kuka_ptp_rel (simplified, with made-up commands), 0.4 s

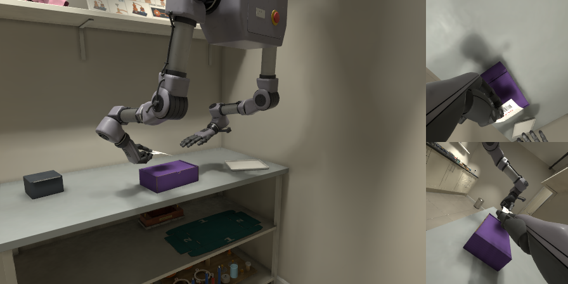R joints -2 5 84 62 -82 -94, 350 -131 114, 2 33 -94, 8 94 33, 30, tips 55 104 75, 30 143 97, 5 153 102, -20 145 97, -44 122 85. L joints 3 7 81 54 -89 84, 393 136 161, -4 -99 -11, 1 -11 99, 0, tips 15 -40 124, 21 -51 125, 5 -52 124, -12 -43 56, -28 -40 51. Torso joints 709. Base. Camera -607 838 461, 65 -73 -21, -74 -67 0

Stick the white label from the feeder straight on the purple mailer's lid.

R: PTP_REL {A1 3.79, A2 -2.56, A3 -9.28, A4 -1.90, A5 2.98, A6 -4.88}
L: PTP_REL {A1 -0.79, A2 -9.28, A3 2.57, A4 -16.46, A5 -1.04, A6 1.07}
L: GRIP(0.3)
L: SET_little({little_x -0.2, little_y -0.9, little_z 0.1})
